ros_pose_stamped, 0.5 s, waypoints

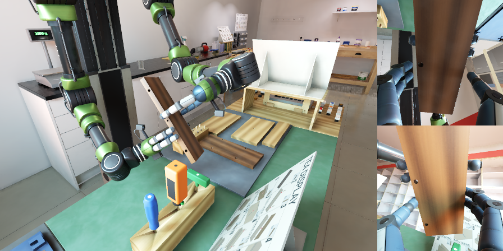R 498 -141 243, 72 37 58, 28 -93 24, 83, tips 0 -49 145, 12 51 146, -12 51 146. L 479 -134 299, -72 -35 -59, 27 -94 23, 106, tips 0 63 146, 12 -61 147, -12 -61 147. Base. Camera 847 -538 534, -55 70 -46, 79 61 -1
right_pose: {position: {x: 0.4981, y: -0.1405, z: 0.2428}, orientation: {x: -0.423, y: -0.171, z: -0.887, w: 0.076}}
right_gripper: {position: 0.0831}
right_thumb: {thumb_x: 0.0000, thumb_y: -0.0492, thumb_z: 0.1447}
right_index: {index_x: 0.0115, index_y: 0.0510, index_z: 0.1464}
right_middle: {middle_x: -0.0115, middle_y: 0.0509, middle_z: 0.1464}
left_pose: {position: {x: 0.4786, y: -0.1339, z: 0.2991}, orientation: {x: 0.890, y: 0.074, z: -0.420, w: 0.163}}
left_gripper: {position: 0.1063}
left_thumb: {thumb_x: 0.0000, thumb_y: 0.0626, thumb_z: 0.1458}
left_index: {index_x: 0.0115, index_y: -0.0608, index_z: 0.1468}
left_middle: {middle_x: -0.0115, middle_y: -0.0607, middle_z: 0.1468}
base: {forward: 0.0000, left: 0.0000, turn_left: 0.000}

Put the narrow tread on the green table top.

right_pose: {position: {x: 0.4983, y: -0.1404, z: 0.2432}, orientation: {x: -0.420, y: -0.166, z: -0.889, w: 0.072}}
right_gripper: {position: 0.0681}
right_thumb: {thumb_x: 0.0000, thumb_y: -0.0122, thumb_z: 0.1377}
right_index: {index_x: 0.0115, index_y: 0.0189, index_z: 0.1424}
right_middle: {middle_x: -0.0115, middle_y: 0.0189, middle_z: 0.1424}
left_pose: {position: {x: 0.4843, y: -0.0811, z: 0.2890}, orientation: {x: 0.915, y: 0.136, z: -0.353, w: 0.138}}
left_gripper: {position: 0.1066}
left_thumb: {thumb_x: 0.0000, thumb_y: 0.0626, thumb_z: 0.1459}
left_index: {index_x: 0.0115, index_y: -0.0611, index_z: 0.1468}
left_middle: {middle_x: -0.0115, middle_y: -0.0611, middle_z: 0.1467}
base: {forward: 0.0000, left: -0.0001, turn_left: 0.000}
